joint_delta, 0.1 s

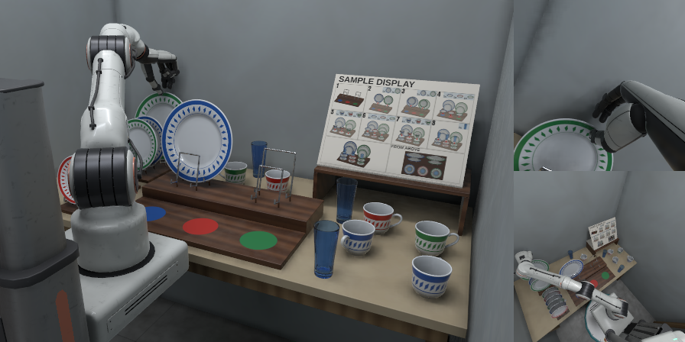R joints -36 49 45 -60 51 45, 851 437 1060, 37 0 -93, 93 -1 37, 26, tips 21 43 176, 34 90 178, 9 90 177, -14 57 94, -31 55 85. Torso joints 454. Base. Camera -561 -622 1367, 85 40 -35, 43 -90 1

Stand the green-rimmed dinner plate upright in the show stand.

R500493539483470542499t500500500r500500500l500500500 B500500500
